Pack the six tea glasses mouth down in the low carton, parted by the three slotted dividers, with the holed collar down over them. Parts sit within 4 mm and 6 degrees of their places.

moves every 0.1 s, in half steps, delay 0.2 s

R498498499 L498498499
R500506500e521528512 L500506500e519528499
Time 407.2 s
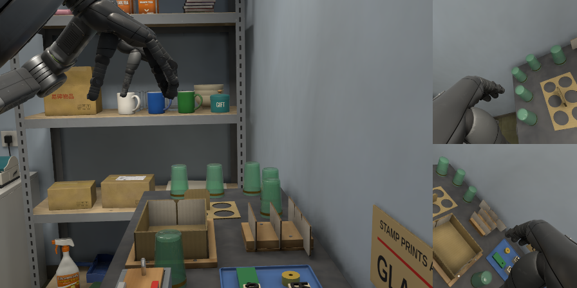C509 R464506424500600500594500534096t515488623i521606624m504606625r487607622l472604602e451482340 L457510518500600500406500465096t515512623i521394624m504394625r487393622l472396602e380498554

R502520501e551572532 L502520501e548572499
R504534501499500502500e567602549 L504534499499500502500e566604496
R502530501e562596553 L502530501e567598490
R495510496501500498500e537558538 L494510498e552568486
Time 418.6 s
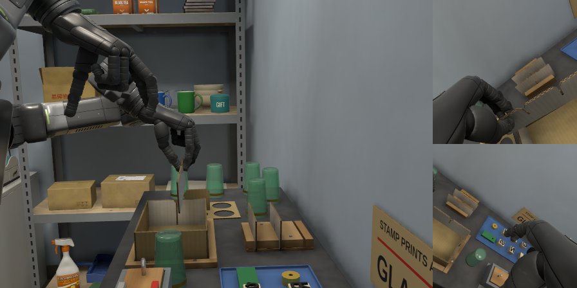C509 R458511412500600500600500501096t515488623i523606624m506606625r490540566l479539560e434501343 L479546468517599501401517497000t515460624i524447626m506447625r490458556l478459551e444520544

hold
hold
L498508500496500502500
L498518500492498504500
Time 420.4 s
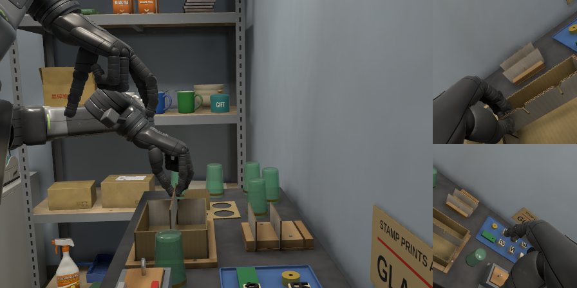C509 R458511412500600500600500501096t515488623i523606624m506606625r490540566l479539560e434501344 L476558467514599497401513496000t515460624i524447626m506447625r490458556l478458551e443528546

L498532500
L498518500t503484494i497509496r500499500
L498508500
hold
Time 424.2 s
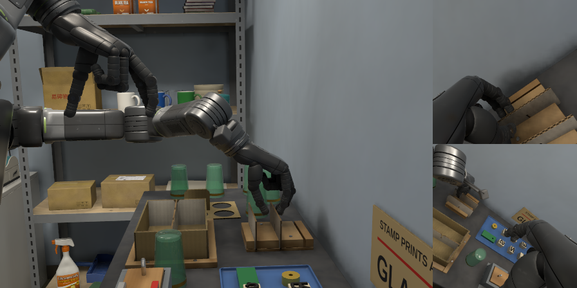C509 R458511412500600500600500501096t515488623i523606624m506606625r490540566l479539560e434501343 L525566459509600500400509498011t515466624i524441626m507440625r490460566l478461560e452530525

Lt500495500i500506500m500505500
Lt500495500i500505499m500505500
Lt500499499i500503499m500502500
Lt501493497i499505498m499502499r500500499l501500499
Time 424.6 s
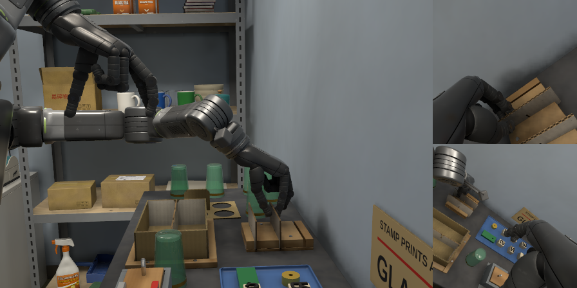C509 R458511412500600500600500501096t515488623i523606624m506606625r490540566l479539560e434501343 L525567459509600501400509498001t515462625i524446626m507446625r490460566l478461560e452530524

Lt501486494i498507497m499504497r500500497l501500497
L498494500t502481493i497509496m499506496
L496472500r500500497
L496448502500504500500t502483494i497510496r500500497l500500498
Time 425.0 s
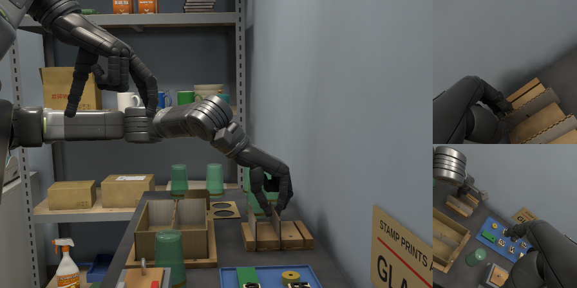C509 R458511412500600500600500501096t515488623i523606624m506606625r490540566l479539560e434501343 L525567459509600501400509498000t515461624i525448626m506447625r490460564l479461558e452530524

L494428500500520500500t502484494l500500498
L490422499500540500500r500500497l501499498e493466522
L478428495498552500500r500500497l501499498e492472531
L463442492498558500500e490486535
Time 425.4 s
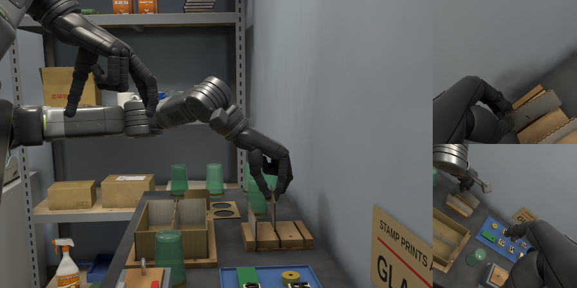C509 R458511412500600500600500501096t515488623i523606624m506606625r490540566l479539560e434501343 L524556459509600500401509507000t515460624i524448626m506446625r490460561l479460555e452527525

L449460485498560500500r500499498l500500498e490498533
L441472481500560500500
L437484480500560500500
L435492478500562500500r499499499l500499499
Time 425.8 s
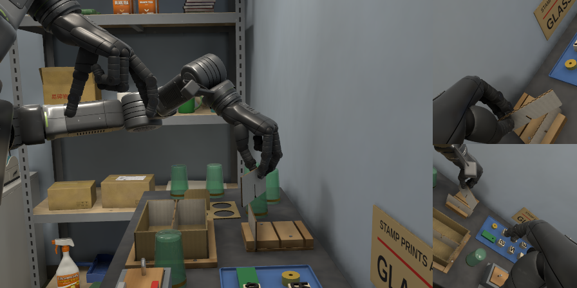C509 R458511412500600500600500501096t515488623i523606624m506606625r490540566l479539560e434501344 L516546456508600496412509546000t515460624i524448626m506446625r491460558l479460553e450523532

L435496478500562500500
L435498478498560502500
L435502478498560502500r500499499l500499499
L435506478500560500500
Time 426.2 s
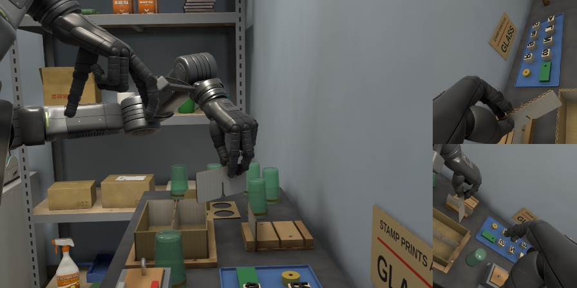C509 R458511412500600500600500501096t515488623i523606624m506606625r490540566l479539560e434501343 L503544451506600493440509579000t515460624i524448626m506446625r490459557l479459552e448526536

L435508478500560500500
L439510477500558500500
L451516483500546500500e505516486
L463520488500532500500e502514492
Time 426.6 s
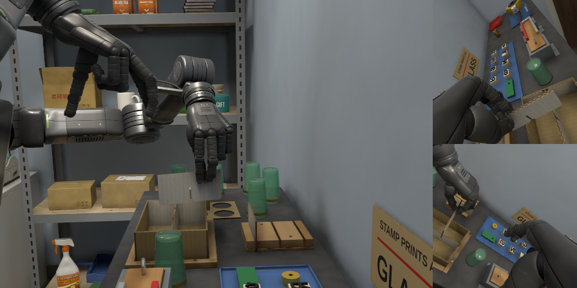C509 R458511412500600500600500501096t515488623i523606624m506606625r490540566l479539560e434501343 L490546446502600491478509597000t515460624i524448626m506446625r490458556l478458551e448531535

L480514495500516502500
hold
hold
hold
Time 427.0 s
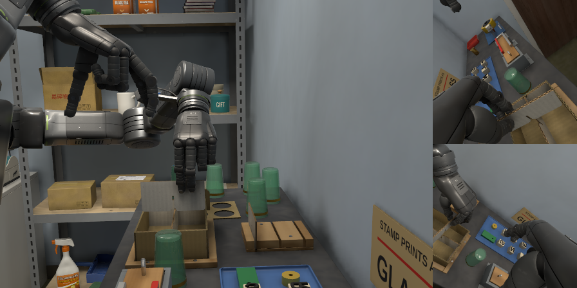C509 R458511412500600500600500501096t515488623i523606624m506606625r490540566l479539560e434501343 L483549444500600491498509600000t515460624i524448626m506446625r490458556l478458551e449534533

L500506502500494502500
L500516500502488502500
L498522500502490502500
L498524500502494500500
L498532502
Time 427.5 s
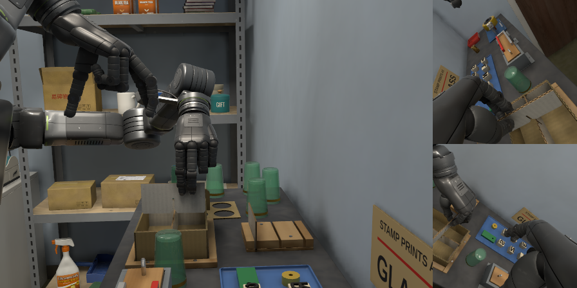C509 R458511412500600500600500501096t515488623i523606624m506606625r490540566l479539560e434501343 L484551444499600492494508599000t515460624i524448626m506446625r490458556l478458551e449534534

L498538502
L496548502
L496554502
L498544502
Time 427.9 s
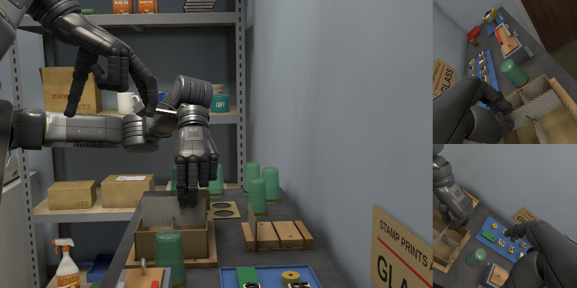C509 R458511412500600500600500501096t515488623i523606624m506606625r490540566l479539560e434501343 L484558444499600492491507599000t515460624i524448626m506446625r490458556l478458551e448538535

L498524500
L498510500
hold
hold
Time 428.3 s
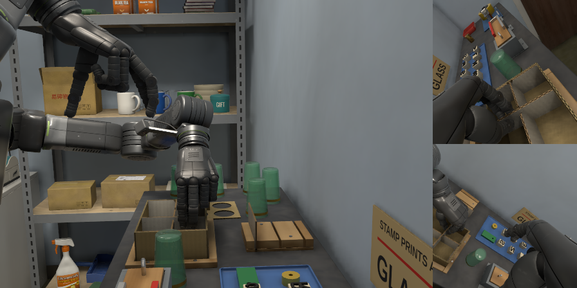C509 R458511412500600500600500501096t515488623i523606624m506606625r490540566l479539560e434501343 L483567444499600492491507599000t515460624i524448626m506446625r490458556l478458551e447543536

Lt501492497i498505498m500503498
L498496502t501500500i500501500m500501500
Lt500501500i500499500m500499500
Lt500501500i500498500m500498500
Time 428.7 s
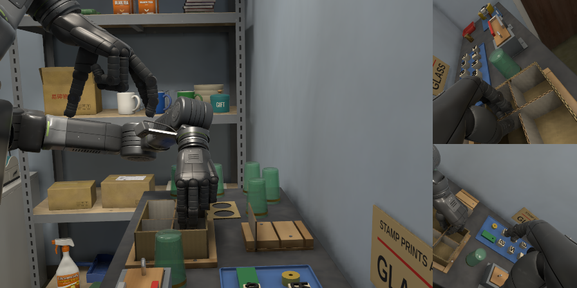C509 R458511412500600500600500501096t515488623i523606624m506606625r490540566l479539560e434501343 L483567444499600492491507599000t515461624i524448626m506446624r490458556l478458551e447543536

Lt500501500i500498500m500497500
L498492500t500502500i500497500m500497500
L498470500t500507500i500491500m500493500r500501504l501502502
L500444500500496500500l500501503e508466498
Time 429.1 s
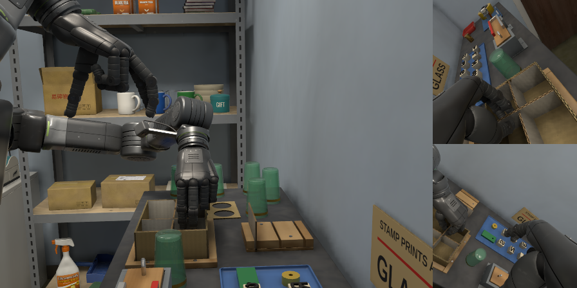C509 R458511412500600500600500501096t515488623i523606624m506606625r490540566l479539560e434501343 L483567444499600492491507599003t515463624i524445626m506443625r490458556l478458551e447543536

L506434506500476500500r500503504l501502505e504456508
L517438511500456500500r500501505l500501504e499456516
L529456518500444500500m500499501l500501502
L539472522500438498500r500499503l500500502
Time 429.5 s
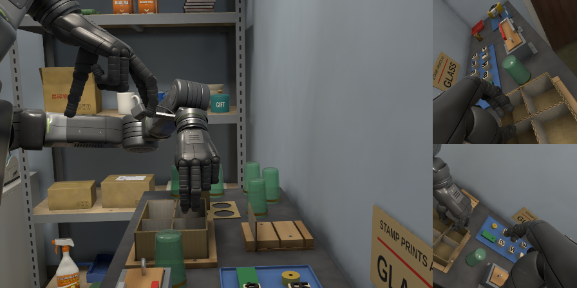C509 R458511412500600500600500501096t515488623i523606624m506606625r490540566l479539560e434501344 L485557445500600492481507598017t515469624i524437626m506437625r490460561l479460555e448537536

L545486523500436498500r500500502
L547492523500436498500r500500502l500500502
L548496525500436498500
L548498525500436498500l500500501
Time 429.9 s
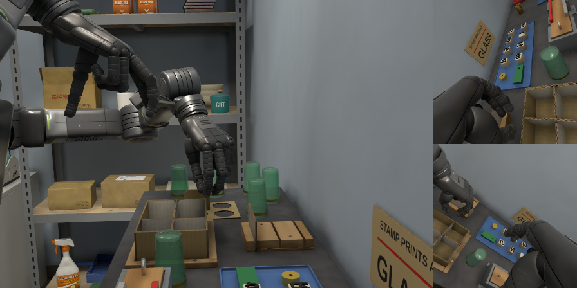C509 R458511412500600500600500501096t515488623i523606624m506606625r490540566l479539560e434501344 L493552449504600493441508581018t515469624i524436626m506436626r490460565l478460558e447531539

L548500525500438500500
L547504523500438500500e511482477
L547510523500438498500l501501501
L543516522500438498500
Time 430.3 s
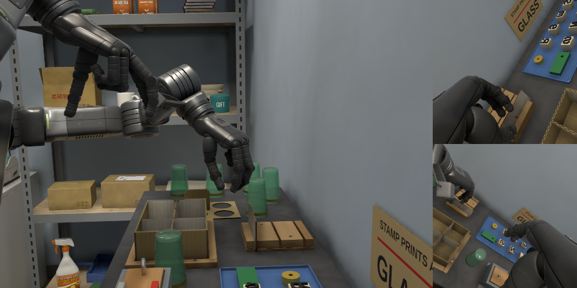C509 R458511412500600500600500501096t515488623i523606624m506606625r490540566l479539560e434501344 L504552454506600496412508547018t515469624i524436626m506436626r490460566l478460559e447528538

L533532516500444498500
L523548511502452498500
L510554507502470500500
L502546504
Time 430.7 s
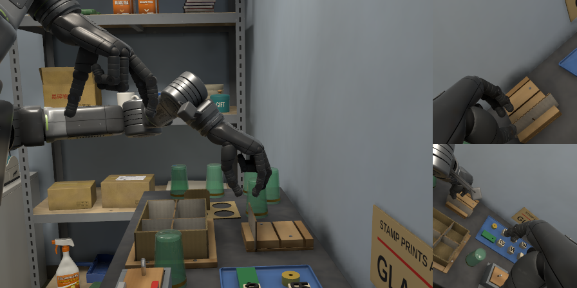C509 R458511412500600500600500501096t515488623i523606624m506606625r490540566l479539560e434502344 L512557458509600499401509507018t515469624i524436626m506436626r490460566l479461560e450527532

L496528502
L496508500
hold
hold
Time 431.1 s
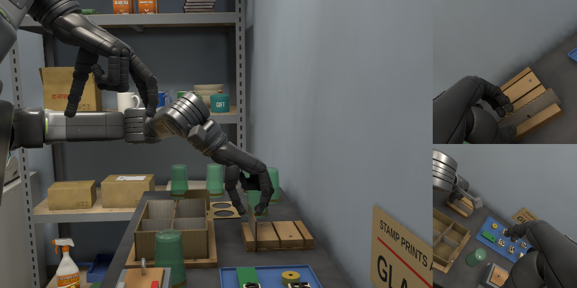C509 R458511412500600500600500501096t515488623i523606624m506606625r490540566l479539560e434502344 L513565459509600500400509497018t515469624i524436626m506436626r490460566l479461560e451532529

R508516500500492500500t500503501i500494501m500497500e491508486 L500502502t500498500i500505499m500503499
R516534499500484500500t500508501i500489501m500492500e480514471 L500506502t500495500i500507499m500506499
R524550497500474500500t500512501i501486501m500488500e472524458 L500506502m500505500
R528558496500466500500t500512500i501488500m500488500e474536459 Lt500496500i500505500m500504500
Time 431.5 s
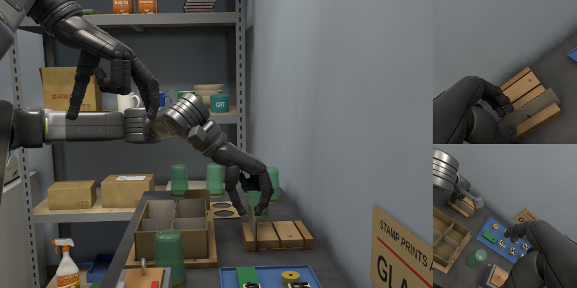C509 R459513412500600500600500505096t515489623i523601625m506605625r490540566l479539560e433502343 L514566459509600500400509498015t515468624i524439625m506438625r490460566l479461560e451532529

R530562496500462500500t500511500i500496500m500488500e482550465 Lt500496500i500504500m500504500
R530560498500462498500t500505500i500496500m500495500e486554471 Lt500496500i500504500m500505500
R530562498500462498500t500505500i500497500m500495500e491562476 Lt500496500i499505500m500504500
R530560498500462500500t500504500i500499500m500499500e491560478 Lt500499500i499501500m500505500
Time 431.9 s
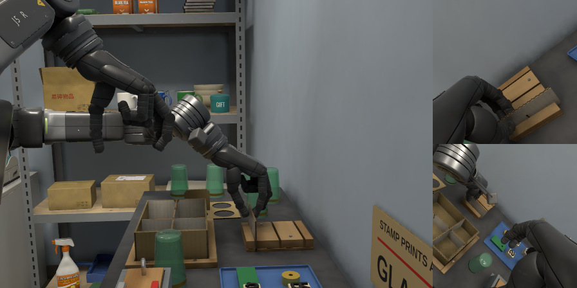C509 R466526411500600500596500528070t515504624i524589626m506589625r490540566l479539560e429509335 L514567459509600500400509498003t515463624i524445625m506444625r490460566l479461560e450532530

R530562496500462500500t500510500i500497500m500496500r500501498l500500498e491560482 Lt501496498i499501499m500501499
R530562496500464500500t500502500i500499500m500499500r500500499l500500499e489550485 L498494500t501489496i499504498m500503498r500499498l500499498
R528560498502464498500t500507500i500495500m500495500r500500499 L498474500t502482493i498507497m500505496r500500497l501500497
R524560499500464498500t500496500i500500499m500499500r500500501l500500501 L496452502498504498500m500507496r500500497l501500497e500472502
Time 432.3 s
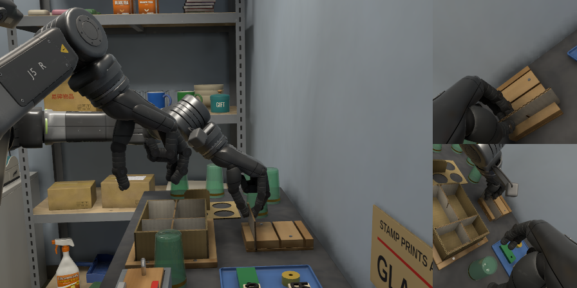C509 R472539411500600500585500553059t515511624i524586626m506586625r490540565l479539559e427521330 L514567459508600500400508498000t515462624i524447625m506447625r490460566l479461560e450532530

R518550499500472500500i500501500 L494438502498522498500i498508497r500500497l501500497
R510540501500480500500i500502500m500502500 L492434502500540500500t502485495r500500497
R504522502t500498500 L484444505500552500500r500500497l500500498
L474454503500558500500r500500497l500500498
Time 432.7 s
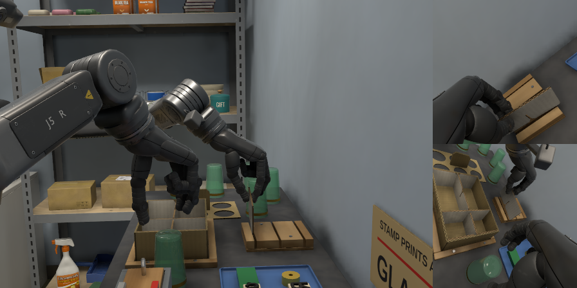C509 R477551410500600500571500571060t515509624i524585625m506584625r490540566l479539559e425528329 L513557459509600499401509508000t515460624i523447625m507447625r490460562l479461556e450528531

L464466504500560500500
L458474502500560500500r500499497l500499498
L454482503498560500500
L452486503498560500500
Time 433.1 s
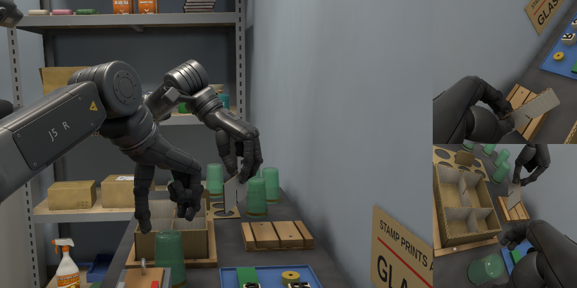C509 R478553410500600500569500572062t515508624i524585625m506585625r490540566l479539559e424530328 L508549459508600496412509546000t515460624i523447625m507447625r491460559l479461553e447526538

L450490503500560500500t501485494r499499499l500499499e487510523
L450494503500560500500e491510517
L450494503500560500500
L450500503500562500500r500499499l500499499
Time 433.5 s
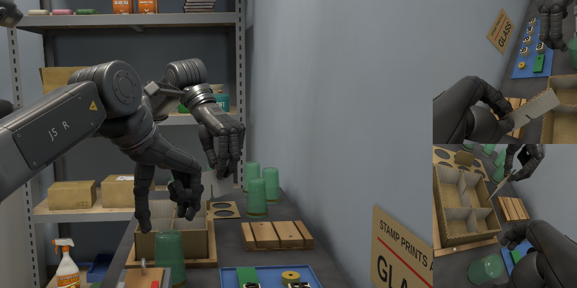C509 R478553410500600500569500572062t515508624i524585625m506585625r490540566l479539559e424530328 L498547459506600493439509579000t515460624i523447625m507447625r490459557l479459552e444528544

L450500501500560500500
L452504501500558502500
L462510502500546502500
L476516501500532500500
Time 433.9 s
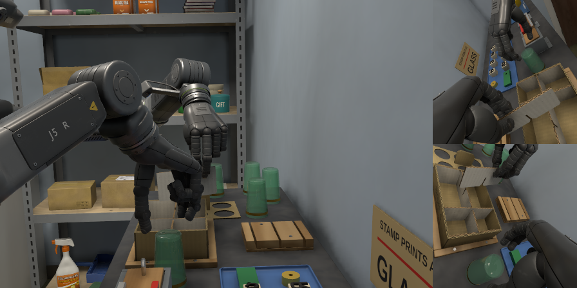C509 R478553410500600500569500572062t515508624i524585625m506585625r490540566l479539559e424530328 L488547459502600491478509597000t515460624i523447625m507447625r490458556l478458551e443532546

L486512501500516500500
L494504500500506500500
hold
hold
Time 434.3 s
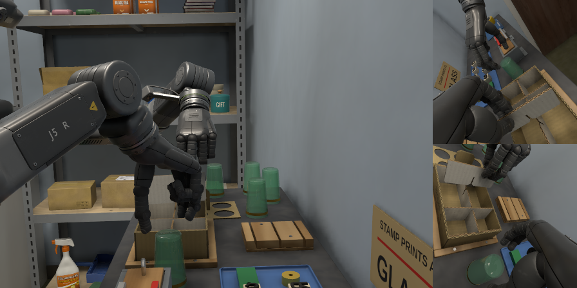C509 R478553410500600500569500572062t515508624i524585625m506585625r490540566l479539559e424530328 L483549459500600491497509600000t515460624i523447625m507447625r490458556l478458551e444535544

L498496502
hold
R498496502
R496496502
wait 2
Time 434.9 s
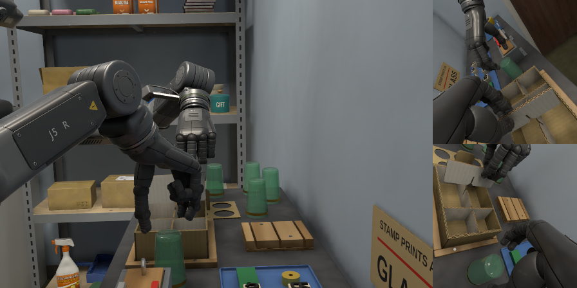C509 R478553410500600500569500572062t515508624i524585625m506585625r490540566l479539559e424530328 L483549459500600491498509600000t515460624i523447625m507447625r490458556l478458551e444535544

hold
L498508502500500504500
L498516502500498508500
L498524500
L498526500500500502500
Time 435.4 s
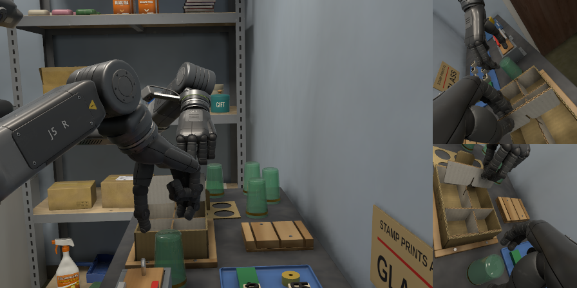C509 R477552410500600500569500572062t515508624i524585625m506585625r490540566l479539559e424530328 L483550459498600491498509600000t515460624i523447625m507447625r490458556l478458551e444535544

L496532502
L496540502e494516506
L496548502
L498550502
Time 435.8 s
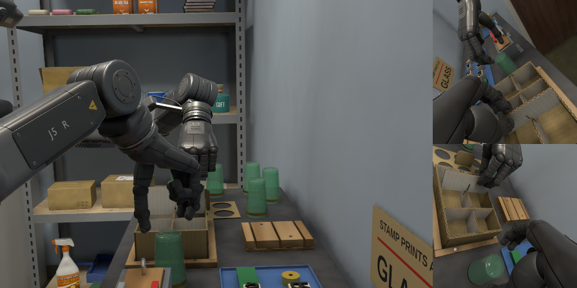C509 R477552410500600500569500572062t515508624i524585625m506585625r490540566l479539559e424530328 L483557459496600491497509600000t515460624i523447625m507447625r490458556l478458551e443538544

L498540500
L498526500
L498510500500500500500
hold
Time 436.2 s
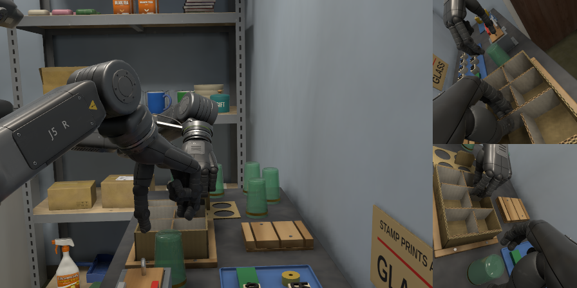C509 R477552410500600500569500572062t515508624i524585625m506585625r490540566l479539559e424530328 L483566459496600491497509600000t515460624i523447625m507447625r490458556l478458551e442543546

hold
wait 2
R500524502t500505500i500495500m500495500 Lt501493498i499504499m499503499
R502546502 L498496502t499500500i500501500m500501500
R500546502t500505500i500495500m500495500 Lt500501500i500499500m500499500
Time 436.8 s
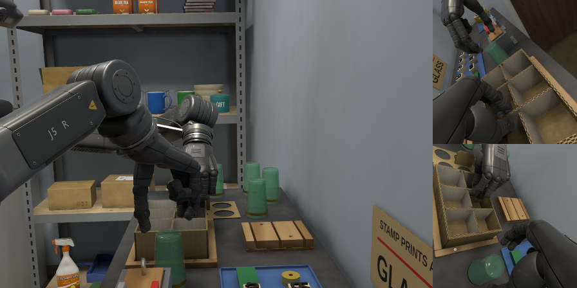C509 R477552410500600500569500572062t515508624i524585625m506585625r490540566l479539559e424530328 L483567459496600491497509600000t515460624i523447625m507447625r490458556l478458551e442544546

R498528500t500504500i500495500m500495500 Lt500501500i500498500m500498500
R498512500t500504500i500495500m500495500 Lt500501499i500497499m500498499
Rt500504500i500495500m500495500 L498494500t500502500i500497500m500497500
Rt500504500i500495500m500495500 L498474500t500509500i500491500m500492500r500500503l500501503
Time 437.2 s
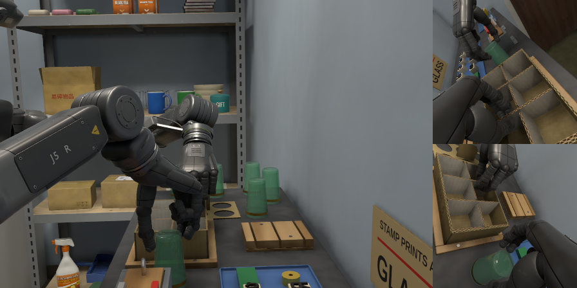C509 R478561410500600500569500572051t515514624i524579625m506579625r490540566l479539559e423534328 L483567459496600491497509600002t515462624i523445626m507445625r490458556l478458551e442544546

Rt500504500i500495500m500495500 L498450502500498500500t500514500i500487500m500487500r500501503
Rt500504500i500495500m500495500 L504430508502490500500t500518500i500484500m500483500r500502507l501502506
Rt500504500i500495500m500495500 L515422517502478500500t500518500i500482500m500482500r500501505l500501503
Rt500503500i500499500m500499500 L534434532504470500500t500517500i500484500m500484500r500500504l500500503e501454510
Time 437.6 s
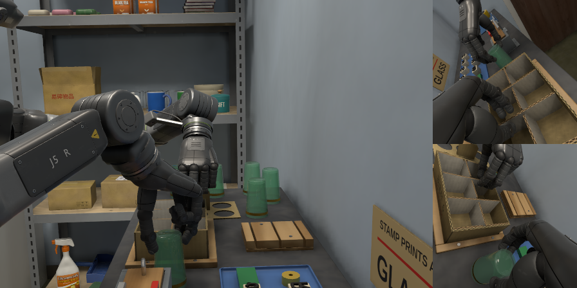C509 R478562410500600500569500572039t515518624i524573625m506573625r490540566l479539559e423534327 L483562459496600491496509600018t515469624i523436625m507437625r490458558l478459553e442541545

Rt500510498i499496499m500497498r500500498l500500499 L549456547504466500500i500489500r500500502l500500502e495462514
Rt501517496i499494498m500494497r500500497l501500497 L559478553504464500500r500500502
R498494502t501518496i499492498m500492497 L561486557504464500500r500500502
R498474502i499490498m500490497r500500497l501501497 L561494557504466500500l500500501
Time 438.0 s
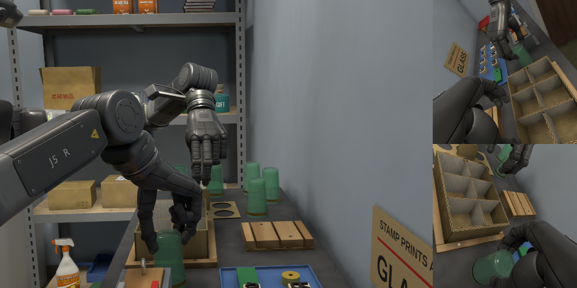C509 R478561410500600500569500572037t515519625i524571626m506571626r490540566l478539559e423534328 L490550465498600493478506597058t515490624i523416625m507417625r490460564l478460557e442533547

R498446504r500500497 L561496557506464500500r500500501
R503420518l500500498 L561500557506464498500
R508408536m500491498r500500497l500500498e546456537 L561502557506464498500l501501501
R514416563 L561506557504464500500
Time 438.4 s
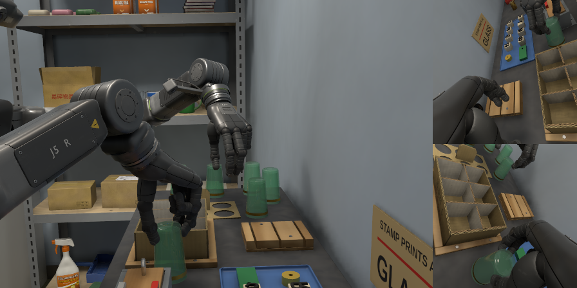C509 R478557411500600500569500572035t515521624i524571625m506571625r490540562l479540556e424532328 L503548477499600496454503589062t515492624i524415625m507415625r490460566l478460559e441530549

R519440585t501517496r500501497l500501498 L557508553504468500500
R523468597 L544514542504476498500e502492498
R523488595 L528518528504484498500
R514512567r500501498l500501498 L511510513
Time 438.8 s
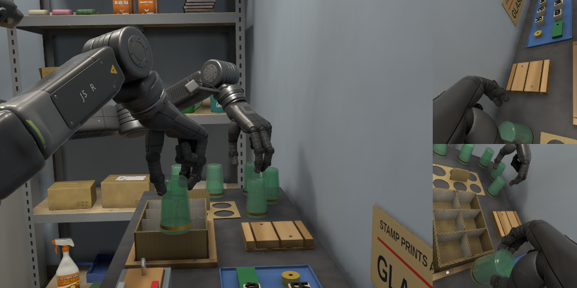C509 R481541422500600500569500572035t515521624i524571625m506570625r490540559l479540553e435524339 L516549488499600499433500574062t515492624i524415625m507415625r490460566l479461560e442528549

R506526536 L502502502
R501522510
Rr499502499
hold
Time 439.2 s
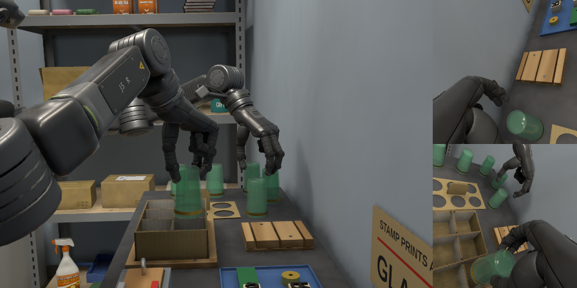C509 R485542437500600500569501572035t515521624i524571625m506570625r490542556l478541551e444523350 L520552493500600500428500569062t515492624i524415625m507415625r490460566l479461560e441528549

R498498498
hold
hold
R498498498
L498498498
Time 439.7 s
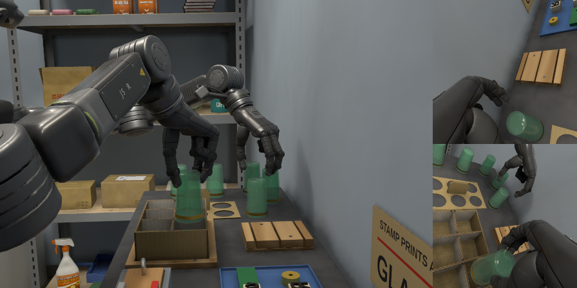C509 R485544437500600500569500572035t515521624i524571625m506570625r490543556l478542551e444524350 L520552492500600500428500569062t515492624i524415625m507415625r490460566l479461560e441528549

R498498498
L498498498500498500500
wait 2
R496508498
R496522498502500498500
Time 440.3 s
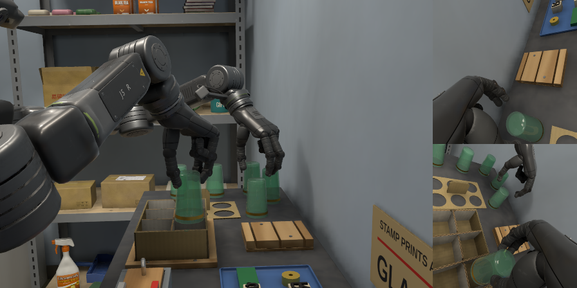C509 R485544437500600500569500572035t515521624i524571625m506570625r490543556l478542551e444524350 L520552492500600500427500569062t515492624i524415625m507415625r490460566l479461560e442528549

R496540498
R498550498e493522490
R498554498
R498550500
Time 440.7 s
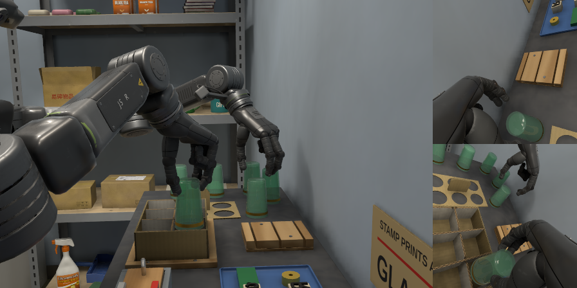C509 R485548437501600501569499572035t515521624i524571625m506570625r490543556l478542551e443527348 L520552492500600500427500569062t515492624i524415625m507415625r490460566l479461560e441528549

R498536500
R498522500
R498508500
hold
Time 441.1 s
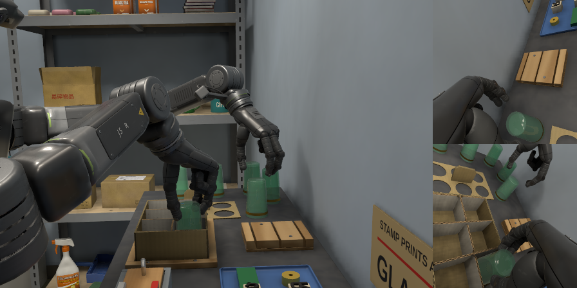C509 R485559437501600501569499572035t515521624i524571625m506570625r490543556l478542551e442532347 L520552492500600500427500569062t515492624i524415625m507415625r490460566l479461560e441528549

Rt502517496m500491497
hold
Rt502513498i499493499m500493498 L498502500t500496500i500502500m500503500
Rt500504500i500498500m500498500 L498524500t500494500i500505500m500505500
R498498500t499500500i500501500m500501500 L498544502
